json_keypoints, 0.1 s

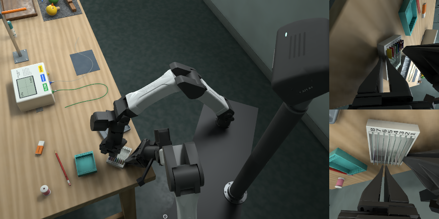R 437 2 49, 2 50 -86, -100 4 0, 4. L 388 0 20, 81 -5 -59, 59 -2 81, 8. Camera 139 484 1117, 14 -58 -81, -95 -31 6
{"right": {"points": [434.5, -58.2, 152.3, 449.1, 1.6, 48.6, 425.2, 2.6, 48.6]}, "left": {"points": [290.6, 5.9, 90.3, 395.9, -0.1, 31.4, 379.3, 0.3, 8.5]}}

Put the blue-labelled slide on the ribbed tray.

{"right": {"points": [434.5, -58.3, 150.0, 448.8, 1.3, 46.1, 424.4, 2.2, 46.2]}, "left": {"points": [290.5, 5.9, 90.5, 395.7, -0.1, 31.4, 379.3, 0.4, 8.8]}}
